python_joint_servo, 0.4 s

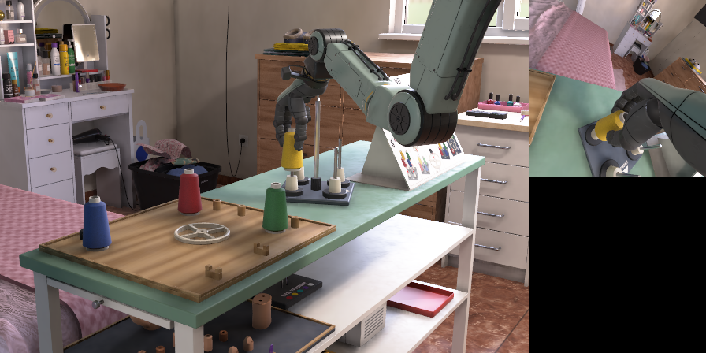R joints 29 16 99 0 -78 1, 610 -275 143, 0 1 -100, 87 -50 -1, 35, tips 19 28 149, 31 82 150, 8 82 150, -13 51 67. Torso joints 752. Base. Camera -245 1083 464, 55 -80 -25, -82 -57 1
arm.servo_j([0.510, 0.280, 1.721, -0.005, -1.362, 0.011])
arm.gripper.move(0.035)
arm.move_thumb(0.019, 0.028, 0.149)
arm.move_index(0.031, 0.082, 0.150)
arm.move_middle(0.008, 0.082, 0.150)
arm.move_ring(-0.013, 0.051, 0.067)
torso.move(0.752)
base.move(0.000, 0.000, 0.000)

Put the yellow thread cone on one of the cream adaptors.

arm.servo_j([0.510, 0.269, 1.701, -0.006, -1.326, 0.012])
arm.gripper.move(0.020)
arm.move_thumb(0.020, 0.040, 0.146)
arm.move_index(0.030, 0.075, 0.149)
arm.move_middle(0.007, 0.076, 0.148)
